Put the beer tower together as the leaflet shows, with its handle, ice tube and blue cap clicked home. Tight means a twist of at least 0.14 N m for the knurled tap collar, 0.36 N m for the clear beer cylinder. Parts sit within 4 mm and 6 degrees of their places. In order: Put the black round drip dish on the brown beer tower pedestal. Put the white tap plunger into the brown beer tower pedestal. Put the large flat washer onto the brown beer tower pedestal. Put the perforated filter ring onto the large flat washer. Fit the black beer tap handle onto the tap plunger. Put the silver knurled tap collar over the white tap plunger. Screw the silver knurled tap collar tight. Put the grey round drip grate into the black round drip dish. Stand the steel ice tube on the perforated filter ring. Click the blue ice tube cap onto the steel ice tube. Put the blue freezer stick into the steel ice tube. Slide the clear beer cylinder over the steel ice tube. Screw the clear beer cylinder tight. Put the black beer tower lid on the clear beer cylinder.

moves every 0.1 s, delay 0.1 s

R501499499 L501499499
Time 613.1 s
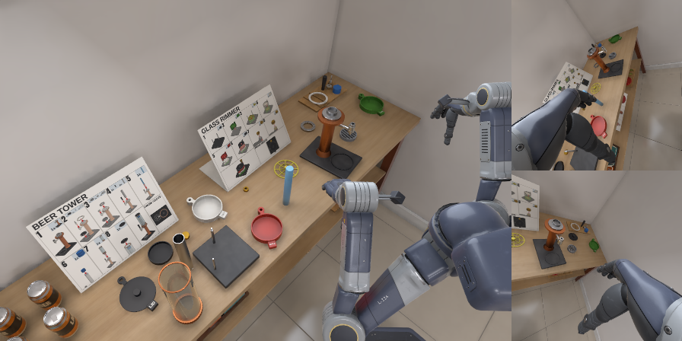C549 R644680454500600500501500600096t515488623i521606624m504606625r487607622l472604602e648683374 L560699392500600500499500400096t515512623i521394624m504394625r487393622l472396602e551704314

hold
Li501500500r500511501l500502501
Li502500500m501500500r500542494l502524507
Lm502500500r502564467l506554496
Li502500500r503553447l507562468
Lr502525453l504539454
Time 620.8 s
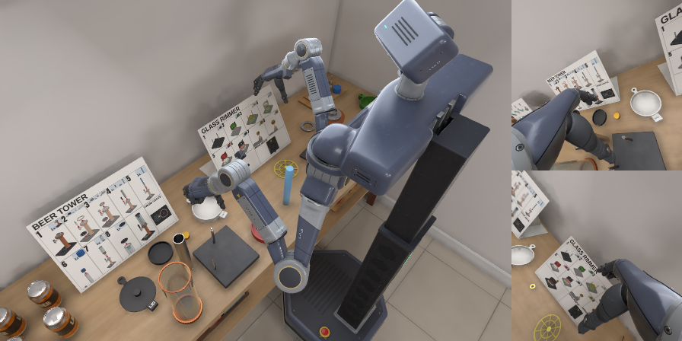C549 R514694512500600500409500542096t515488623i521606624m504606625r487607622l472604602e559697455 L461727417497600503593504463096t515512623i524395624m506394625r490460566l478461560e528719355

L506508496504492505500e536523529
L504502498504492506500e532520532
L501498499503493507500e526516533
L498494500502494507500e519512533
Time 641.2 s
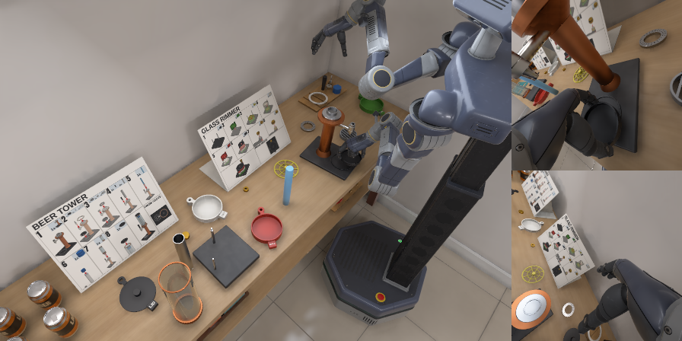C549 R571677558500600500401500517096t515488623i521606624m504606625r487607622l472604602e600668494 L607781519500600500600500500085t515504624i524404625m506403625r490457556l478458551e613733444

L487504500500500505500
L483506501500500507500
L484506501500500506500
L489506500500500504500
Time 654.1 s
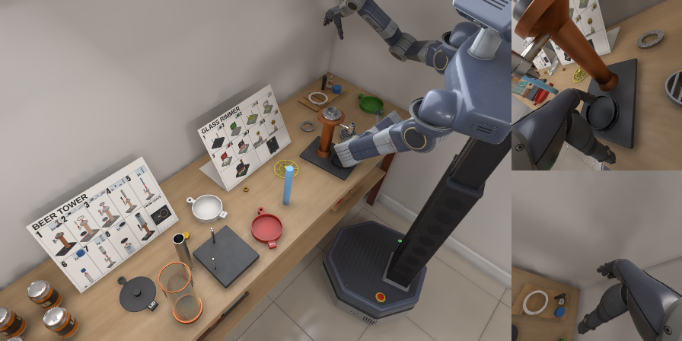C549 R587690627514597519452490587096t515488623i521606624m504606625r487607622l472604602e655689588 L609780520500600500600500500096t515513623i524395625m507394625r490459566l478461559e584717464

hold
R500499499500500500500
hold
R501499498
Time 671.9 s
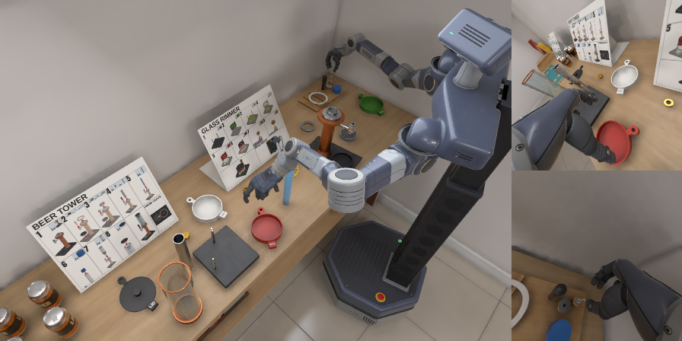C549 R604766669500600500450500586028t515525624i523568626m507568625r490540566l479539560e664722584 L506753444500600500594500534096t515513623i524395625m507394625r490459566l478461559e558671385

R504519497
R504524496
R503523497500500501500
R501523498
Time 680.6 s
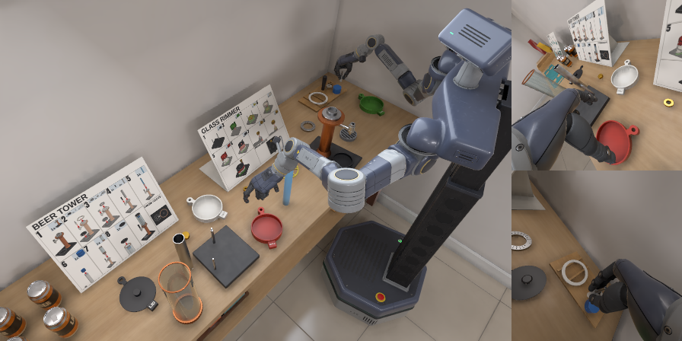C549 R609755631500600500407500536003t514536625i524552625m506556625r490542558l478541553e681736573 L506753444500600500594500534096t515513623i524395625m507394625r490459566l478461559e558671385

R494487459499482500500
R493487459499482500500
R493487459499481500500e500499501
R494486458499481500500e500498503
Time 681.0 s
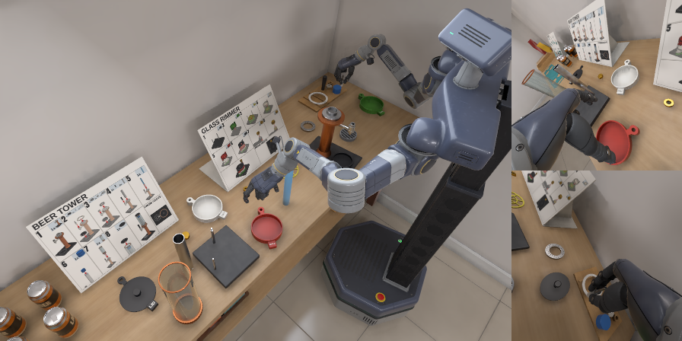C549 R606749613500600500400500510003t514536625i524552625m506556625r490542558l478541553e681738571 L506753444500600500594500534096t515513623i524395625m507394625r490459566l478461559e558671385

R495486459500482500500e497498503
R494486458500482500500
R495485458499482500500
R496484459499482500500
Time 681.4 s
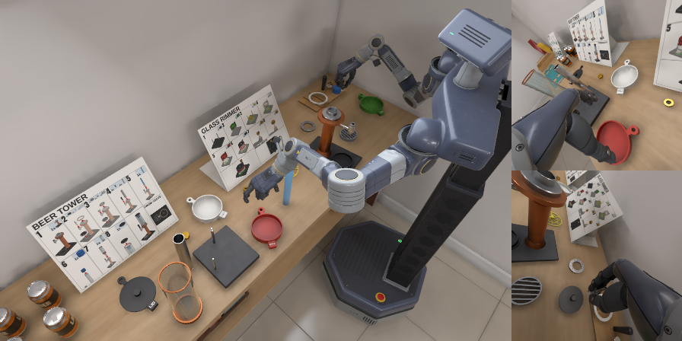C549 R603743595500600500402500482003t514536625i524552625m506556625r490542558l478541553e681738571 L506753444500600500594500534096t515513623i524395625m507394625r490459566l478461559e558671385

R496484459499482500500e493493508
R497484459500482500500e498487513
R498483459500482500500e501481517
R498483459499483500500e498480517
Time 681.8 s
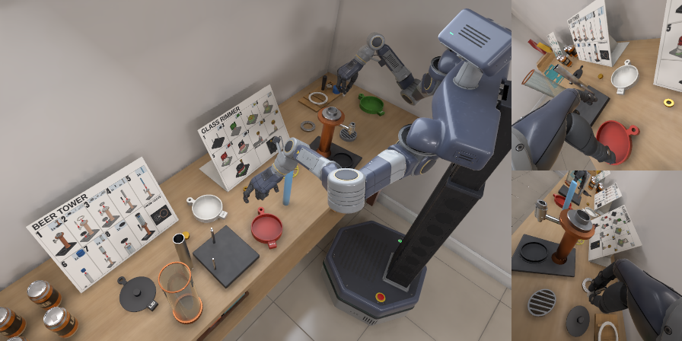C549 R601736577500600500411500455003t514536625i524552625m506556625r490542558l478541553e678735575 L506753444500600500594500534096t515513623i524395625m507394625r490459566l478461559e558671385

R498483458499483500500e494479517
R498482458499482500500e490478517
R498482458499482500500t501508498e482482514
R497482457499483500500e474486510
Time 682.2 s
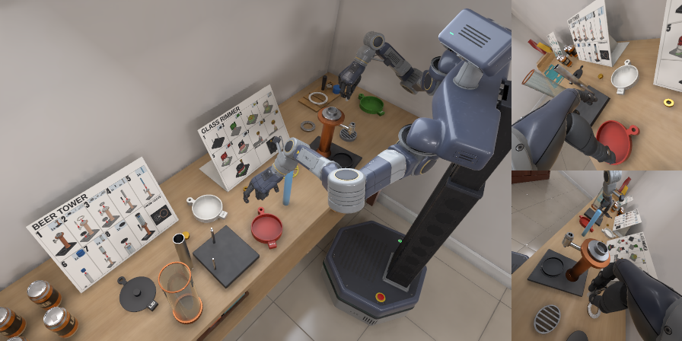C549 R600729558500600500426500433003t514536625i524552625m506556625r490542558l478541553e676725582 L506753444500600500594500534096t515513623i524395625m507394625r490459566l478461559e558671385

R496483457499483500500e469487508
R495484457500482501500t501507498e466486506
R494485457500482501500e462486503
R493488458499483500500t500505498i499498499m500496498r500500501l501500501e461486499
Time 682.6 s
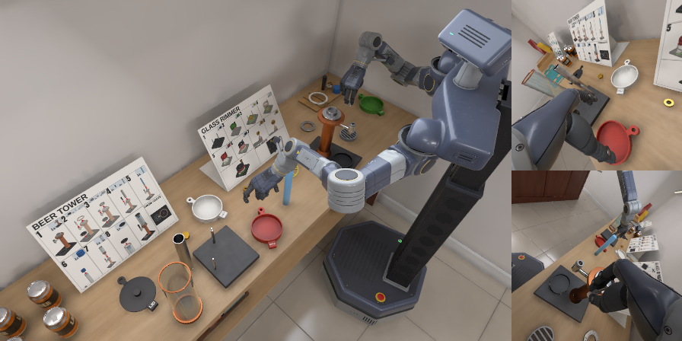C549 R598721539500600500447500415003t514536625i524552625m506556625r490542558l478541553e663719586 L506753444500600500594500534096t515513623i524395625m507394625r490459566l478461559e558671385

R493494463499485500500
R494500470500487500500r500500502l501499501
R497504480500490500500m500497499l500499501
R499506488499494500500
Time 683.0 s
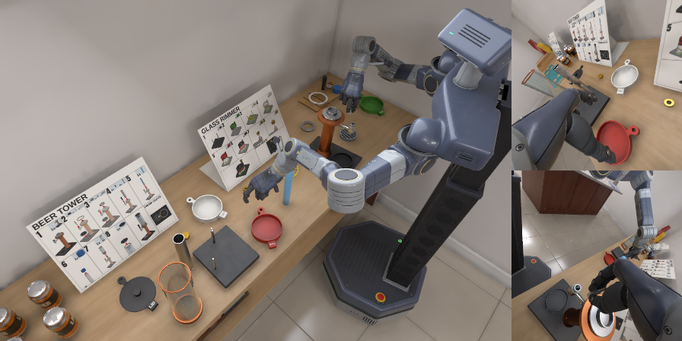C549 R594718523500600500468500405004t514536624i523552625m506556625r490542559l479541553e648714585 L506753444500600500594500534096t515513623i524395625m507394625r490459566l478461559e558671385

R500504495499497501500
hold
hold
hold
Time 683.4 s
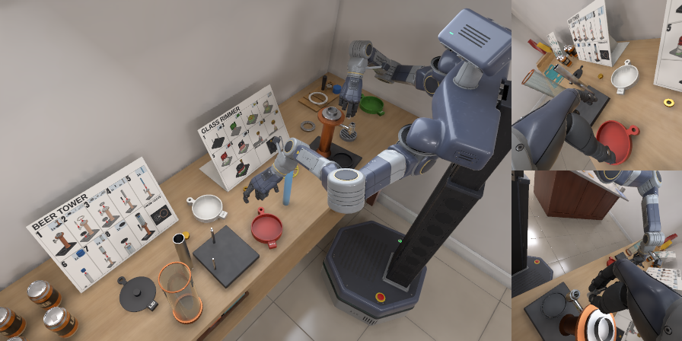C549 R594720520500600500474500403004t514536624i523553625m506556626r490542560l478540554e646715583 L506753444500600500594500534096t515513623i524395625m507394625r490459566l478461559e558671385

hold
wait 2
R502500501
hold
R502500501
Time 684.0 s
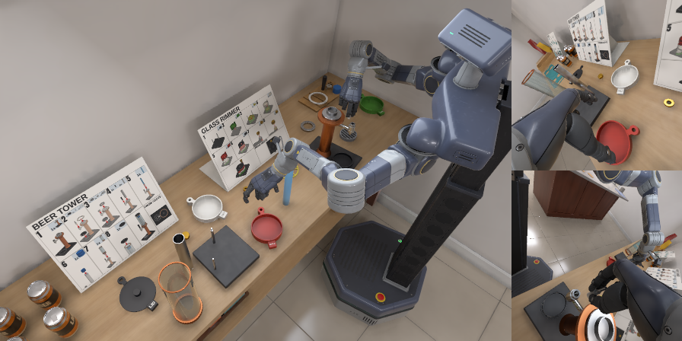C549 R594720520500600500474500403004t514536624i523553625m506556626r490542560l478540554e646715583 L506753444500600500594500534096t515513623i524395625m507394625r490459566l478461559e558671385

hold
hold
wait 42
R506504499500500499500
R510508497501500499500
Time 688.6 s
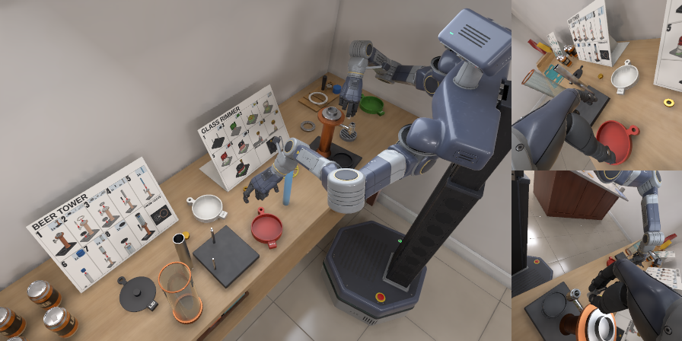C549 R594720520500600500474500403004t514536624i523553625m506556626r490542560l478540554e646715584 L506753444500600500594500534096t515513623i524395625m507394625r490459566l478461559e558671385

R511509497501500499500
R511509497
R508509498
R504507499
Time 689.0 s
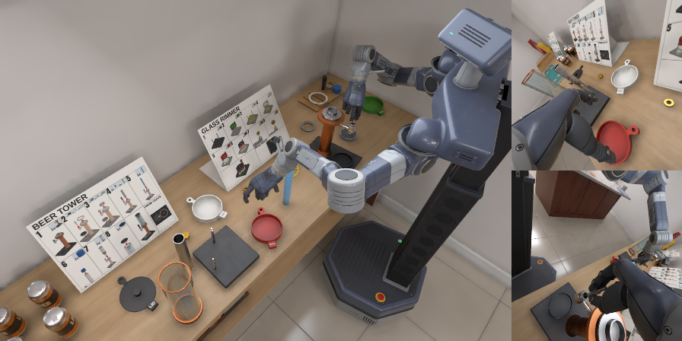C549 R598725519502600500474501403004t514536624i523553625m506556626r490542560l478540554e649718583 L506753444500600500594500534096t515513623i524395625m507394625r490459566l478461559e558671385

R502506500
R502506500
hold
R501501500501500500500
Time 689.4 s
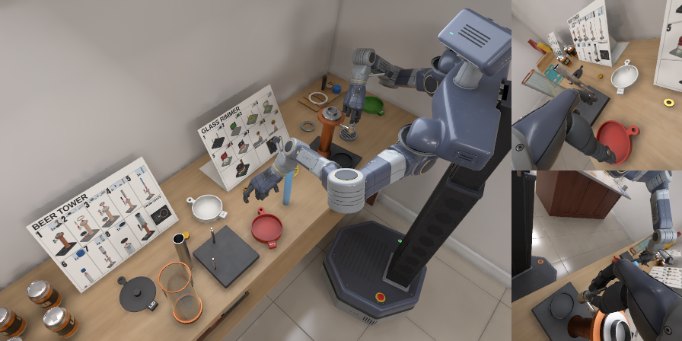C549 R599728519502600500474501403004t514536624i523553625m506556626r490542560l478540554e651721582 L506753444500600500594500534096t515513623i524395625m507394625r490459566l478461559e558671385

hold
hold
R501499500
hold
R501501500
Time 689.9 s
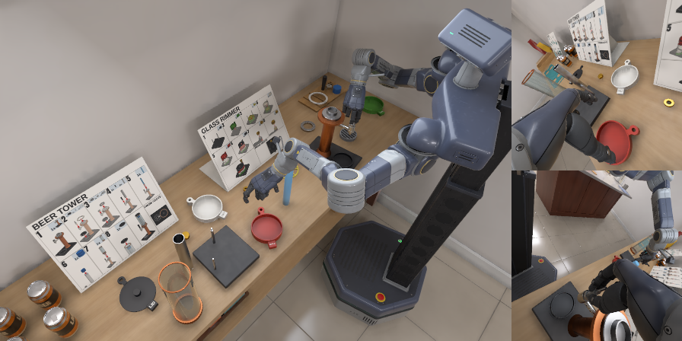C549 R599728519502600501474502403004t514536624i523553625m506556626r490542560l478540554e651721582 L506753444500600500594500534096t515513623i524395625m507394625r490459566l478461559e558671385

R501504500e504501501
R501505500499500500500e505502501
R502505500
R501503500t501506499i500498500m500496498
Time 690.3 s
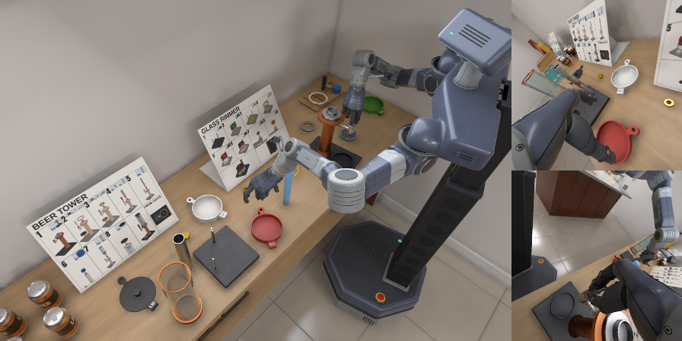C549 R599729519502600500474501403004t514536624i523552625m506556626r490542560l478540554e652721582 L506753444500600500594500534096t515513623i524395625m507394625r490459566l478461559e558671385

R501501500
hold
hold
hold
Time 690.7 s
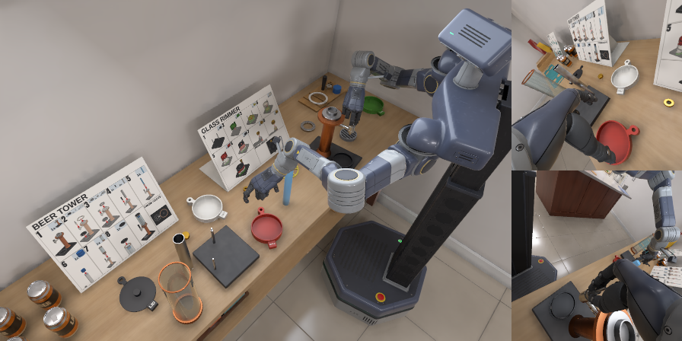C549 R599730519502600500474501403004t515536625i524552626m506556625r490542560l478540554e652722582 L506753444500600500594500534096t515513623i524395625m507394625r490459566l478461559e558671385

hold
Rt500503499i500499499m500498499
Rt500499500i500501500m500501500
Rt500498500i500502500m500502500
Rt500497500i500503500m500503500
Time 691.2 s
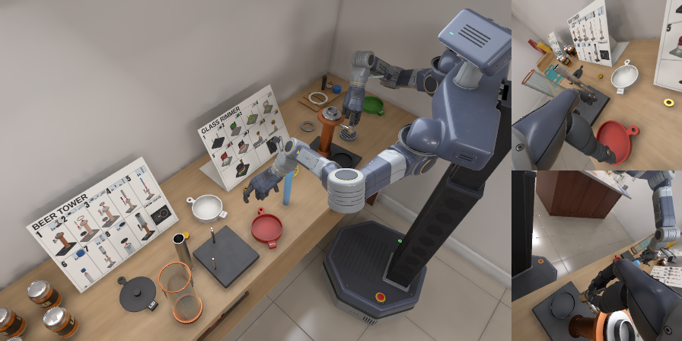C549 R599730519502600500474501403005t515535625i524553626m506556625r490542560l478540554e652722582 L506753444500600500594500534096t515513623i524395625m507394625r490459566l478461559e558671385

Rt500496500i500504500m500504500
Rt500493500i500512500m500508500r500500502l500500502
Rt500492500i500513500m500509500l501499502
Rl501499504
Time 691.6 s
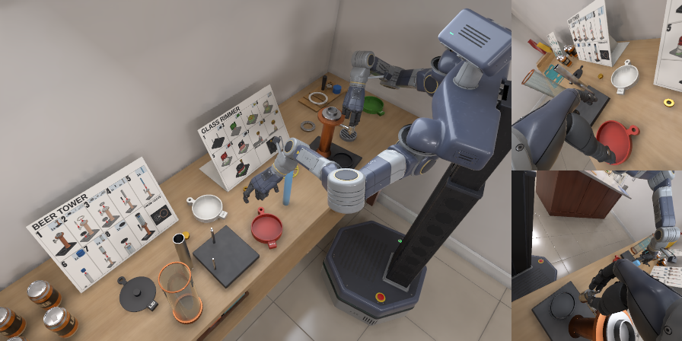C549 R599730519502600500474501403014t515531625i524558626m506561625r490542560l478540555e652722582 L506753444500600500594500534096t515513623i524395625m507394625r490459566l478461559e558671385

Rt500497499r500500502
Rr500500502
Rr500500502l500500502
hold
Rr500499501
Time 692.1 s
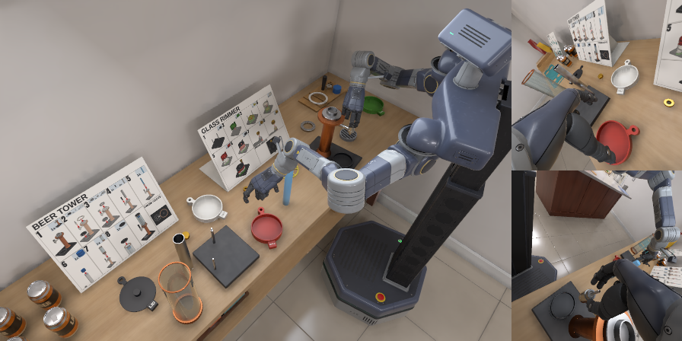C549 R599730519502600500474501403028t515525624i524568626m506568625r490542564l478539559e652722582 L506753444500600500594500534096t515513623i524395625m507394625r490459566l478461559e558671385

Rr500499501
hold
Rr500499501
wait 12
R501494500
R501487500
R501482500
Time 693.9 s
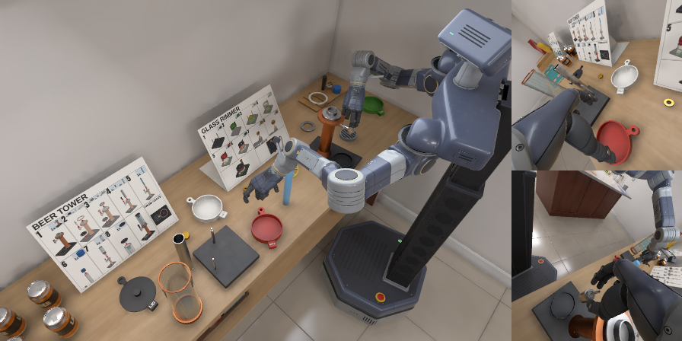C549 R599729519502600500474501403028t515525624i524568626m506568625r490540566l478539560e652721582 L506753444500600500594500534096t515513623i524395625m507394625r490459566l478461559e558671385

R501481500
R501484500
R501488500
R501494500
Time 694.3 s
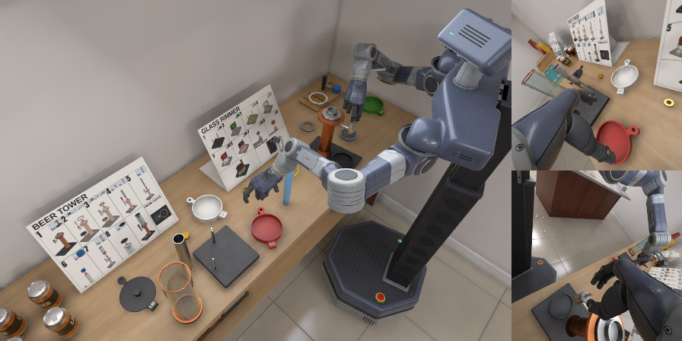C549 R599722519502600500474501403028t515525624i524568626m506568625r490540566l478539560e648716584 L506753444500600500594500534096t515513623i524395625m507394625r490459566l478461559e558671385

hold
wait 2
Ri500502500
Rt500488502i500516500m500508500r500500503
Rt498468500i499533497m500524500r499504520l501498509
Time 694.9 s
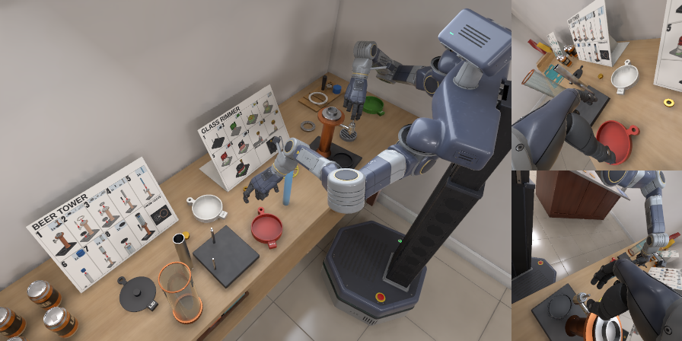C549 R599720519502600500474501403029t515525624i524569626m506568625r490540566l478539560e647715584 L506753444500600500594500534096t515513623i524395625m507394625r490459566l478461559e558671385

Rt499452492i498549488m499548491r497536546l498514536
Rt500451482i497544484m498552484r494575541l493554543
Rt501467482m498537484r499579521l490582518
Rt500484488i499514490r500561493l490572491
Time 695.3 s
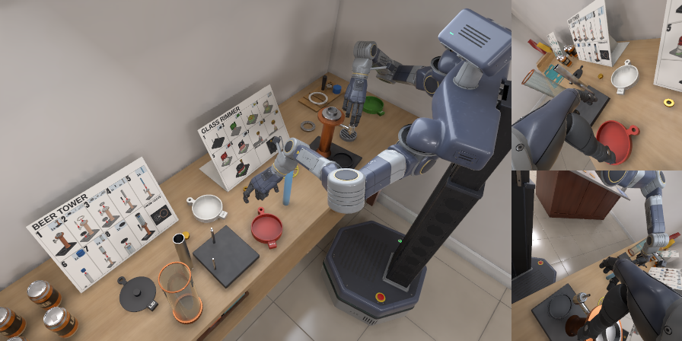C549 R599720519502600500474501403096t514474616i522621614m505619616r486588616l474567604e647715584 L506753444500600500594500534096t515513623i524395625m507394625r490459566l478461559e558671385

Rt501494494m499507495r502527489l497536482
Rt501498497m500503498l501510491
Rl501505494
hold
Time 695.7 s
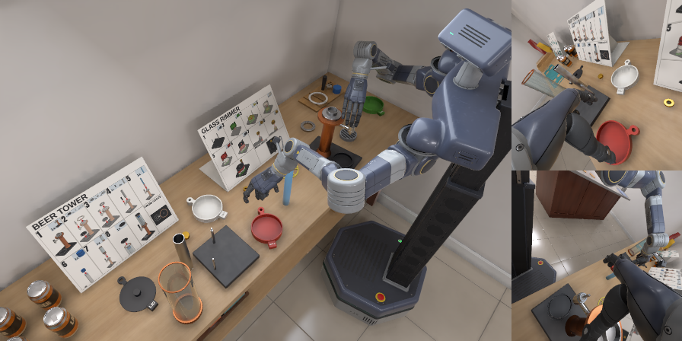C549 R599720519502600500474501403096t515464606i521630607m504630608r487630605l469622587e647715584 L506753444500600500594500534096t515513623i524395625m507394625r490459566l478461559e558671385

hold
Rl500501499
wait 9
R501499508500506501500t500504505i500495505m500495505r500495504l502496505
R500498517500513501500t500512510i500488510m500488510r500488510l503490511
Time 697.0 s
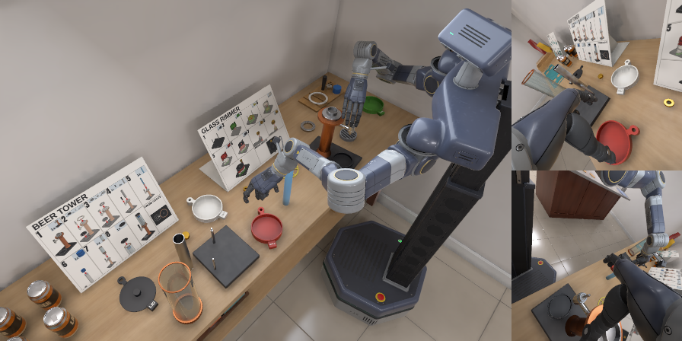C549 R599720519502600500474501403096t515464606i521630607m504630608r487631605l469625583e647715584 L506753444500600500594500534096t515513623i524395625m507394625r490459566l478461559e558671385

R499496526500519500500m500488510l502490511
R498494533500524500500t500510507i500487509m500487509r500489509l501489510e527498508
R497492537500528500500t500506504i500489507m500494504r500490507l500495504
R497492539500531500500i500495503m500494503r500495503l500495504
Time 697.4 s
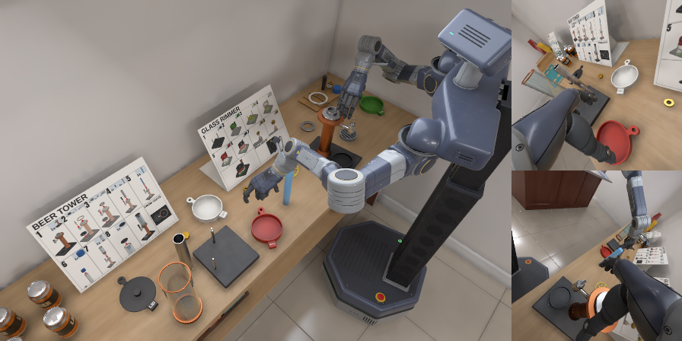C549 R597719530501600500449501414096t515475616i521618617m504618619r487619615l471614595e657716586 L506753444500600500594500534096t515513623i524395625m507394625r490459566l478461559e558671385

R497496539500531501500t500504502i500496503m500496503r500495503l500497503
R497500539501531501500t500504502m500496502r500498501
R497505538501530500500t500501501i500497501m500498501
R497510538500530500500t500501500i500495502m500497501e522505497
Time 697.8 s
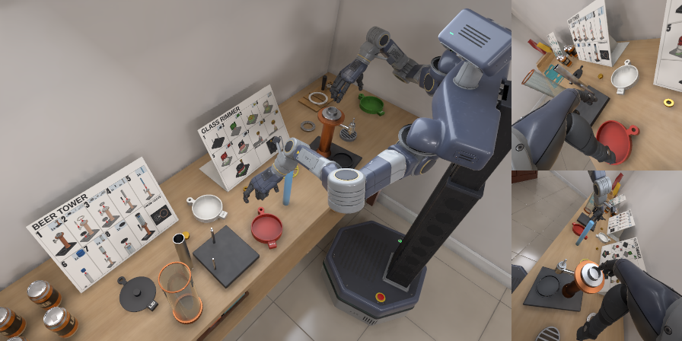C549 R596717547501600499415500447096t515481619i521611622m504611623r487612619l472608600e668716588 L506753444500600500594500534096t515513623i524395625m507394625r490459566l478461559e558671385

R497514538500531500500t500502501i500500499m500499500l500501499e522507496
R498517538501531500500i500501499l500503498
R498521537501530501500i500502499m500501500
R497524536501530501500
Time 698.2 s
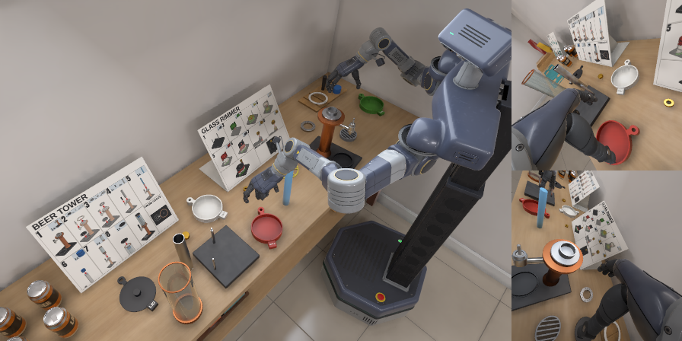C549 R594723564501600498400501492096t515483620i521609622m504609623r487611619l472606601e677720585 L506753444500600500594500534096t515513623i524395625m507394625r490459566l478461559e558671385

R497526536501530500500l500501499
R498528536501531500500
R497530536501531500500l500499501e502512491
R497530536501530500500
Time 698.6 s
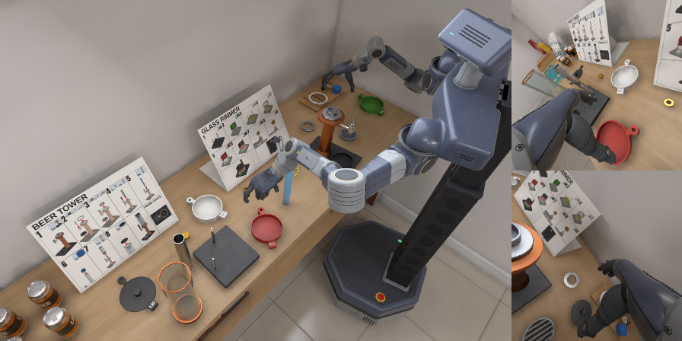C549 R592735581500600499408500538096t515484621i521610622m504610623r487611619l472609599e681727580 L506753444500600500594500534096t515513623i524395625m507394625r490459566l478461559e558671385

R498531537501530500500
R497531537501531500500
R496530537501531500500
R496530537500531500500e482504499
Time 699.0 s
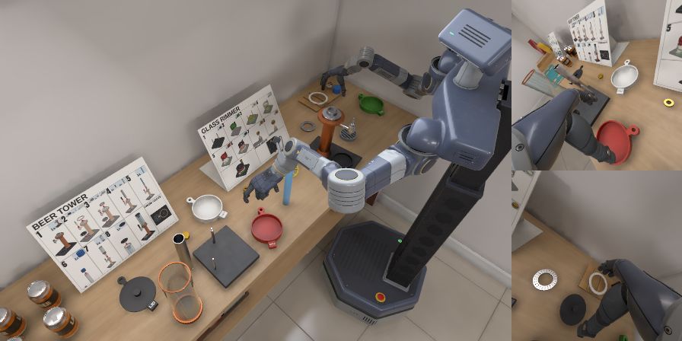C549 R591748597499600499435500576096t515484621i521610622m504610623r487611619l472609599e679732577 L506753444500600500594500534096t515513623i524395625m507394625r490459566l478461559e558671385

R495530538500531500500e479500502
R494529540501530500500e474498503
R493528541501530499500e469495503
R493528541501530499500e464491504
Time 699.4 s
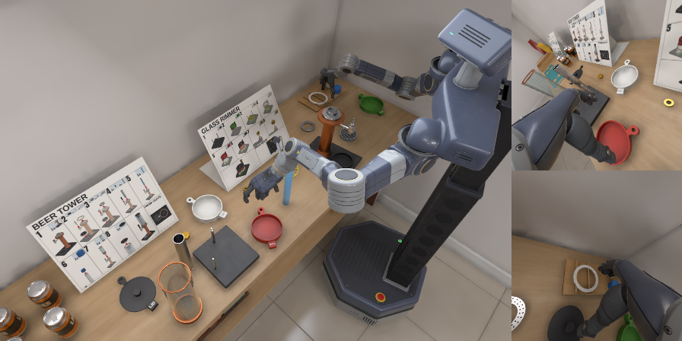C549 R589761615499600499477500597096t515484621i521610622m504610623r487611619l472608600e670733577 L506753444500600500594500534096t515513623i524395625m507394625r490459566l478461559e558671385

R493527536501527500500e464490503
R493526529501522500500e466490501
R495521520501516500500
R497514511501510500500
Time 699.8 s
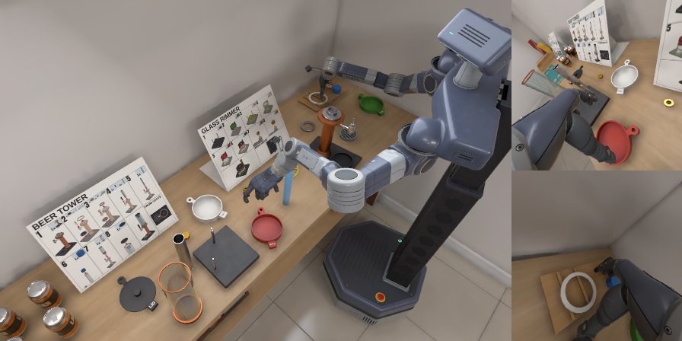C549 R585774631500600500517500599096t515484621i521610622m504610623r487611619l472608600e656729578 L506753444500600500594500534096t515513623i524395625m507394625r490459566l478461559e558671385

R499507504500504501500
R500502500500501501500
hold
hold
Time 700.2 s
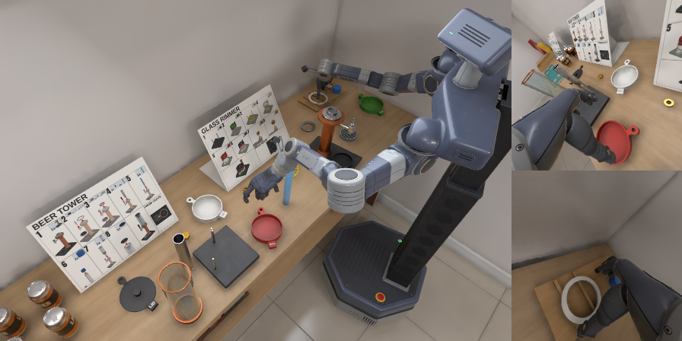C549 R585778634499600500526500596096t515484621i521610622m504610623r487611619l472608600e652728578 L506753444500600500594500534096t515513623i524395625m507394625r490459566l478461559e558671385

hold
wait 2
R500499499
hold
R501499499
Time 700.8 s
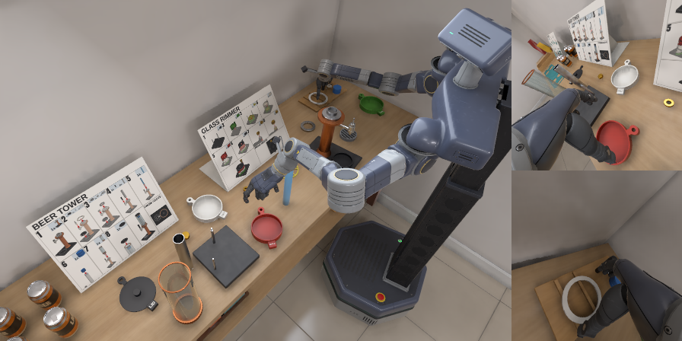C549 R584778634499600500526500597096t515484621i521610622m504610623r487611619l472608600e651728578 L506753444500600500594500534096t515513623i524395625m507394625r490459566l478461559e558671385

hold
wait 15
R501508499
R501516499500500499500
R501520499
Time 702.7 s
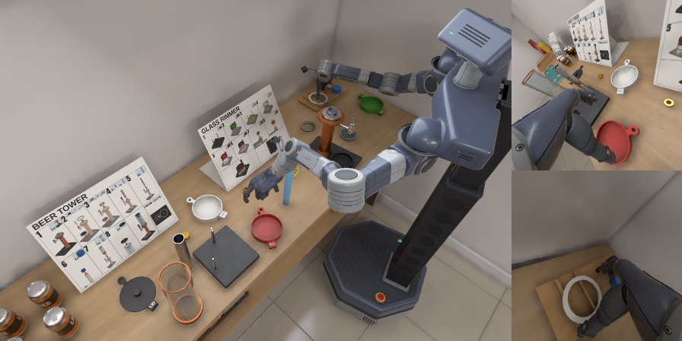C549 R584779634499600500526500597096t515484621i521610622m504610623r487611619l472608600e651728577 L506753444500600500594500534096t515513623i524395625m507394625r490459566l478461559e558671385

R500520500
R501518499
R501513499
R501507500
